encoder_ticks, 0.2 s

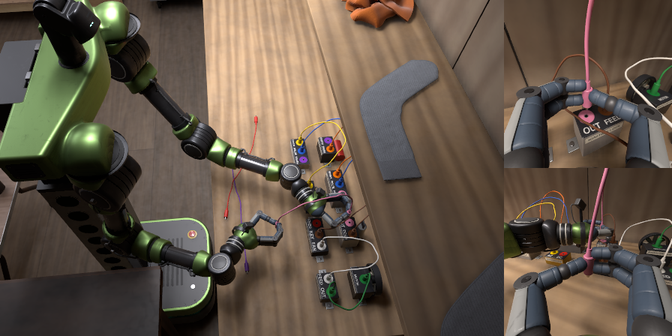R joints 26 -17 118 85 -85 10, 513 -201 135, 95 31 -3, 32 -95 7, 4, tips 0 -10 125, 12 12 131, -12 12 131. L joints -27 28 62 84 -37 2, 750 -184 125, 91 -41 -2, -41 -91 -7, 3, tips 0 9 125, 12 -10 130, -12 -11 130. Torso joints 585. Base. Camera 373 -770 1284, 5 57 -82, 100 -10 0
2341,1852,3396,3017,1082,2157,4,0,-10,125,12,12,131,-12,12,131,1742,2367,2752,3007,1625,2069,3,0,9,125,12,-10,130,-12,-11,130,585,0,0,2048

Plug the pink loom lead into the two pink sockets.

2342,1851,3396,3017,1081,2157,0,0,5,115,12,-5,120,-12,-4,121,1743,2402,2662,3077,1627,1981,0,0,-11,109,12,9,117,-12,10,116,585,0,0,2048
